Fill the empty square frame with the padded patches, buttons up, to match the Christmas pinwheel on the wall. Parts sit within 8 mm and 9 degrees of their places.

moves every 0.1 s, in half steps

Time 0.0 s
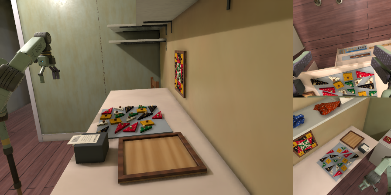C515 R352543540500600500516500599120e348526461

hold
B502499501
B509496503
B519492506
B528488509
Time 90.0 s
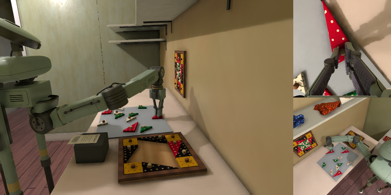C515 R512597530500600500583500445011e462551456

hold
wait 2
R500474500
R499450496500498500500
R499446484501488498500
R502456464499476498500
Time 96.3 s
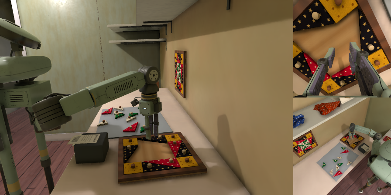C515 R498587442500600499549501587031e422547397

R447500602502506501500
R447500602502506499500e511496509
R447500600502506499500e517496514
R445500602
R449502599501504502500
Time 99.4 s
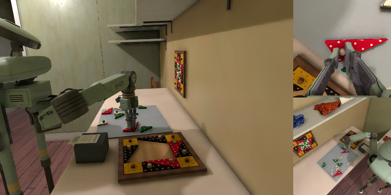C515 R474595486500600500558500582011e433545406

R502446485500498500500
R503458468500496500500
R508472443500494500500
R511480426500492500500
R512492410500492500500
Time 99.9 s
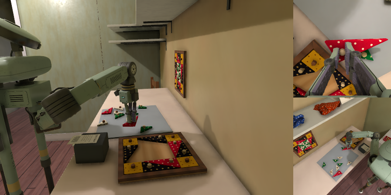C515 R475585477500600500555500584011e426544401

R513498404498492501500
R513500398498492501500
R513500398498492501500e450514465
R513500398500492500500e440490474
R513500400500490500500e446490479
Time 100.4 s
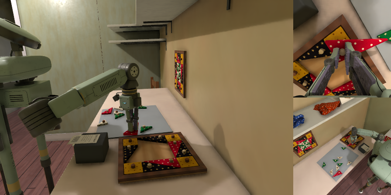C515 R478584451500600501548500588011e413549392

R514502395498490501500e456506480
R513504398498492499500e459502483
R511506407498492499500e459488489
R512508415499492498500e470494492
R509516434500492500500
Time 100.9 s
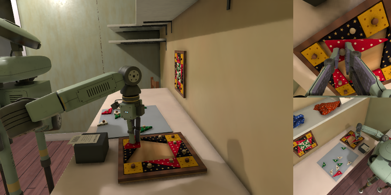C515 R482585423500600500540500592011e402548388

R507520454498492501500
R503512476
hold
hold
hold
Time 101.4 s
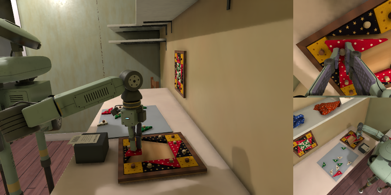C515 R483588416500600500537500593011e401550386

hold
R500516500
R499530498
R499532498
R500526500
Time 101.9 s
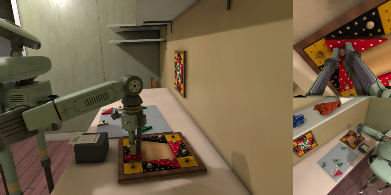C515 R483593416500600500537500593011e401553386

R500522500
R499516498
R497510497
R493504496
R495502497
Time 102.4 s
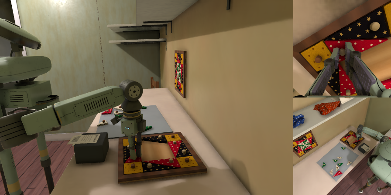C515 R482597416500600500537500593011e400555385

hold
R500500500
hold
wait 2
R500500500500500500511
hold
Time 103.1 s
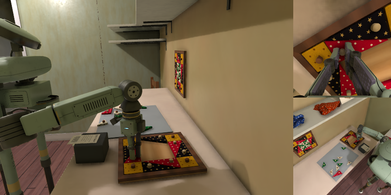C515 R482597415500600500537500593012e400555385

hold
hold
hold
hold
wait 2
R500480500
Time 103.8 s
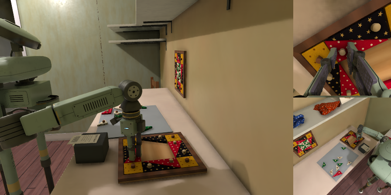C515 R482597415500600500537500593022e400555385

R499462502
R495460516
R489468533500500500509
R481476556
R474486573
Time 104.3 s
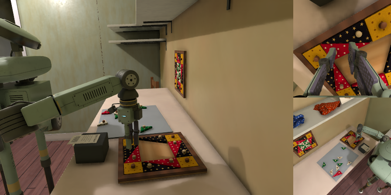C515 R480588422500600500537500593027e400550386

R468494587
R465498597e509478510
R464500601e515474514
R464500601
R464502601502502501500
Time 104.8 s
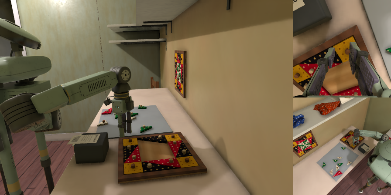C515 R469587450500600499537501593031e404544390

R464500601
R464500601e545488524
R464500603e561500528
R464500603e564498533
R462500601e573504540
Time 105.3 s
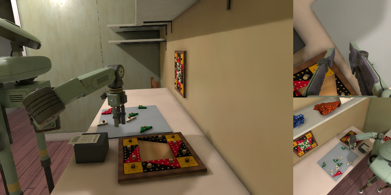C515 R459587477500600499538500593031e417541397

R462500601e571496547
R466500600e574496557
R464500601e576496565
R464500603502502499500e581506574
R464500603e576502584
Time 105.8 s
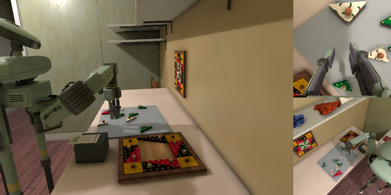C515 R450587504501600500538500592031e437540414

R464500603e574506592
R463500599e565504597
R464500601e561508605
R464500601e552508608
R464500601e539502607
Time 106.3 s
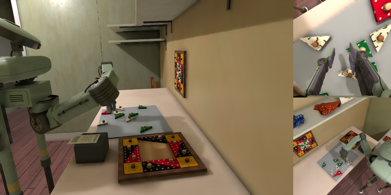C515 R441587529500600500539500592031e454541441

R464502601e535512615
R465502598e526510611
R467506592501502502500
R471510584
R477514563
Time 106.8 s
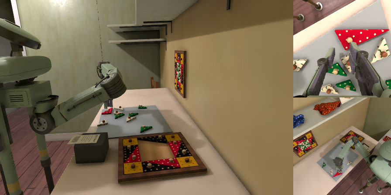C515 R431589556500600499539501592031e459541470

R484516545
R492510523
R499504509
R500500500502500499500
hold
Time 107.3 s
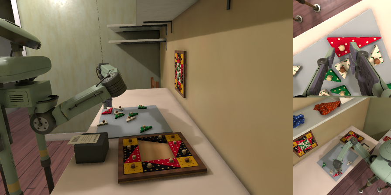C515 R429591560500600500539500592031e459541476

R502502499
R500516500
R500528500500500500486
R498530501
R500522500
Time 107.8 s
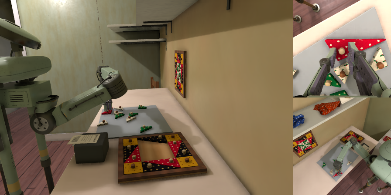C515 R429596560500600500539500592021e460543476

hold
R500502500
R500500500500500500491
hold
R500500500
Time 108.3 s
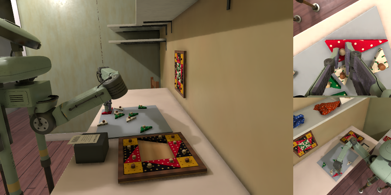C515 R429597560500600500539500592012e460544476

hold
hold
R500500500500500500496
hold
hold
R500474500
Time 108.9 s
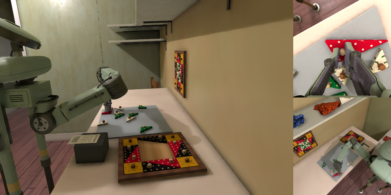C515 R429597560500600500539500592011e460544476

R501450498500502500500
R508444485500510500500e497492489
R517456468500520500500e506510473
R531472445500528500500e506510446
R542482425500534500500
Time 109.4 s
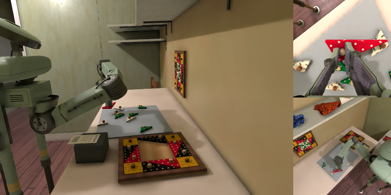C515 R434585552500600500554500584011e460543469

R548492410500534500500
R552498405498534501500
R556500401498534501500
R556500397498536501500e466500389
R555500398498536501500e457496394
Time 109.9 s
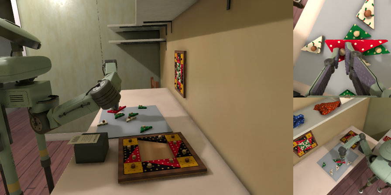C515 R448584526500600501578500563011e455544440

R555500400498536499500
R555500400498534501500
R555500400500534500500
R556500401500534500500
R556500397498534499500
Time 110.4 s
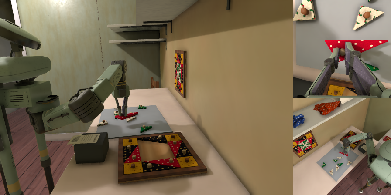C515 R462584501500600501593500537011e443548416

R554500402498534499500
R554500402498534501500e446498447
R555500400498534501500e446494452
R556500401499534498500
R557502399499536498500
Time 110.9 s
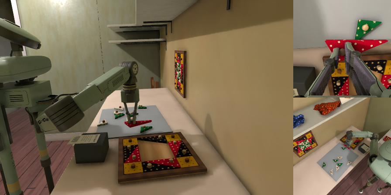C515 R477584474500600501600500506011e430549402

R556502401499534498500
R551506407498534501500e459478481
R546510417498534501500e463470488
R535514435498534499500
R526518454499534498500
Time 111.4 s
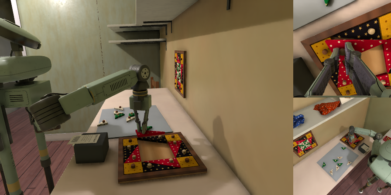C515 R490587450499600500596501472011e421547396

R514512479499520498500
hold
R500500500
hold
hold
hold
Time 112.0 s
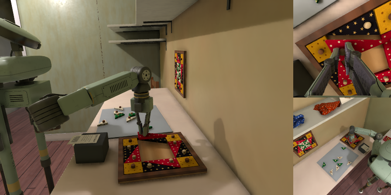C515 R491588448500600500594500466011e420547396

R498514501
R498530501500498500500
R498534501
R500528500
R500520500
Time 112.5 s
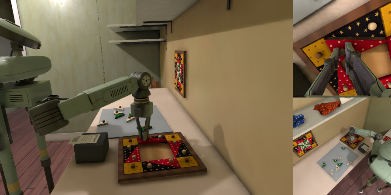C515 R491594448500600500594500467011e420550395

R501516502
R497512505
R496506507
hold
hold
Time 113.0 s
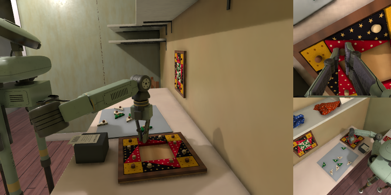C515 R490597449500600500594500467011e420551394

hold
R498500501500500500511
hold
R500500500
hold
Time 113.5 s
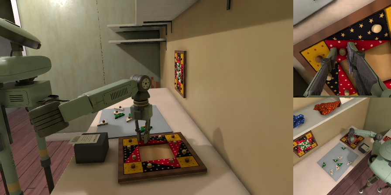C515 R490597449500600500594500467022e420551394

hold
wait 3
R500480500
R499462502
R492458515500504500500
R485466532500508500509
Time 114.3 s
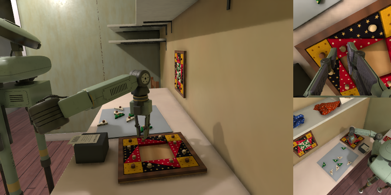C515 R490592450500600500594500466022e420548396

R475478556500512500500
R468486574500514500500
R461494591500514500500
R457498599500514500500
R456500601501514502500e538488535
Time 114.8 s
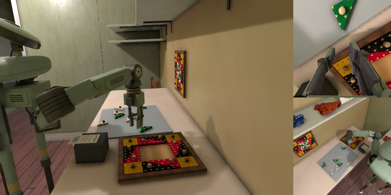C515 R480587471501600499589499454031e425541402

R455500599502514501500e547502536
R456500601502514501500e548498542
R456500601500514500500e557504550
R454500604500514500500e555498558
R456502601502514499500e557502564
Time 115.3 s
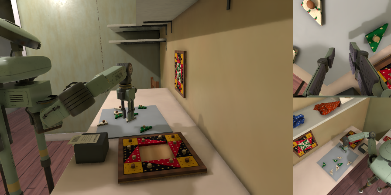C515 R468587498500600499582499443031e438540415

R455500599502516499500e555502571
R454500604502516501500e560510580
R456502601501514502500e553506586
R456502601500514500500e546500590
R461504591502514499500e541510588
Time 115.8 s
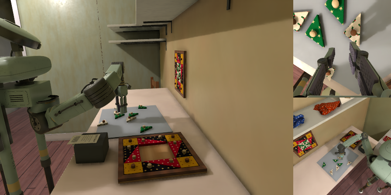C515 R457588523500600499575500434031e452541437

R463508584502514499500e533510582
R472516565502514501500e519502563
R479516546502514499500e508494541
R489510524502510499500
hold
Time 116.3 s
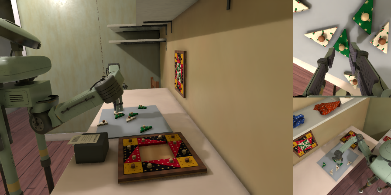C515 R449591541500600500565500424031e457541452

hold
hold
R500516500500496500500
R498532501500494500483
R498530501
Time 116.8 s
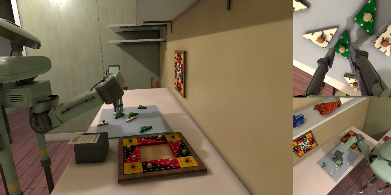C515 R449594541500600500567500426030e458543451

R501522502
hold
R500504500
hold
R499500498500500500494
hold
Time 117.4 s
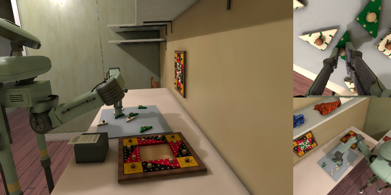C515 R449597541500600500567500426014e458544451

R500500500
hold
hold
hold
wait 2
R500474500
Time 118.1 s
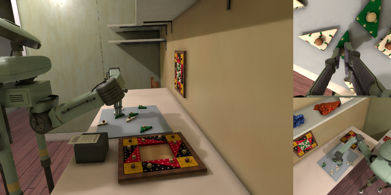C515 R449597541500600500567500426008e458544451

R501450498500498500500
R506446486500490500500
R512458469500480500500
R521472446500472500500
R528482427498468501500
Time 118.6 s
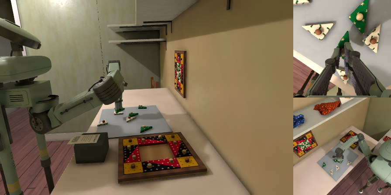C515 R451586537500600501574500433008e456542446

R534490412498464501500
R536498405500464500500
R539500400500464500500e464520410
R539502400498466501500e455508415
R537500403498466501500e448500420
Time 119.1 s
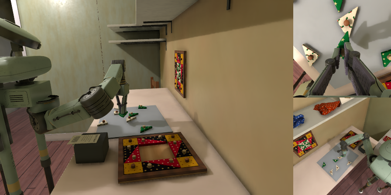C515 R461584510500600501593500463008e449549424

R539500400498464501500e441494422
R537500401498464499500e441496430
R537500403499466498500e442500438
R539500400500464500500e443504442
R538500399498464501500e443500450
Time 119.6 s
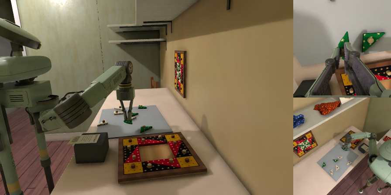C515 R472584483500600501600500495008e433549405

R537500403498464501500e448500459
R537500403498464501500e448494466
R539500402499464498500e451496469
R539500400499464498500e454492474
R537502401498466501500e463494480
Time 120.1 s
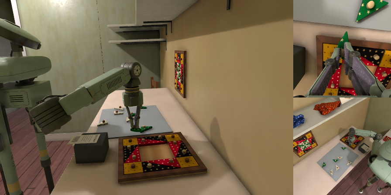C515 R482584457500600501596500527008e420549395

R537502403498464499500e474506483
R534506412499464498500e481512485
R532510419500464500500e478498490
R526516436500464500500e486498494
R518518455498468499500
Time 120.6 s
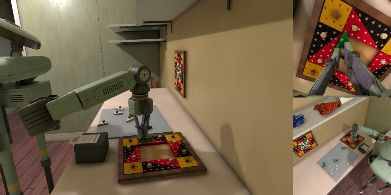C515 R490586434499600501583500556008e414549392

R509512476498480499500
R502504493
R499500502500498500500
R501500502
hold
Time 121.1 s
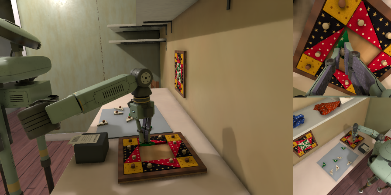C515 R492588431500600500577500564008e414551391

R500502500
R501514502
R501528502
R500532500
R500528500
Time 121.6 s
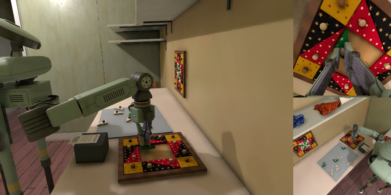C515 R492593431500600500577500564008e414553390

R500522500
R500516500
R496510501
R492506502
R494502502
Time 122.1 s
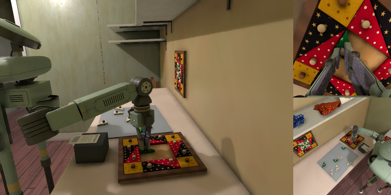C515 R491597431500600500577500564008e413555390

hold
hold
R500500500500500500515
hold
hold
